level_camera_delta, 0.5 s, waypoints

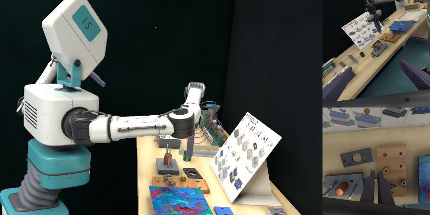R 155 469 1470, 0 100 -1, -16 -1 -99, 8. L -311 294 1827, 77 48 -42, -57 22 -79, 128. Base. Camera 1493, 2 19 98, 100 -8 0

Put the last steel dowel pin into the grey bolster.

R452520586500500500492 L500500500 B500500500
